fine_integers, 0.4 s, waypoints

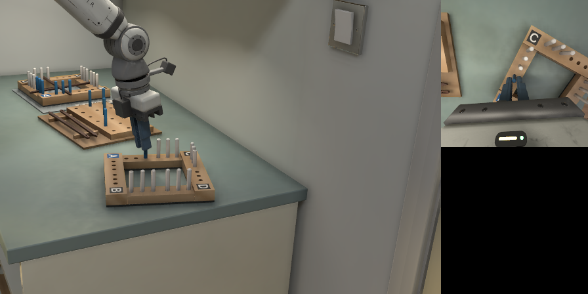R 623 81 859, 18 3 -98, 18 -98 1, 9. Base. Camera 107 -962 1303, 53 77 -36, 83 -55 5
62341,8109,85904,-31042,-2881,-2832,946,0,0,0

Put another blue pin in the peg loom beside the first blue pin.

62420,8223,87192,-31048,-2878,-2798,1780,7,-1,0
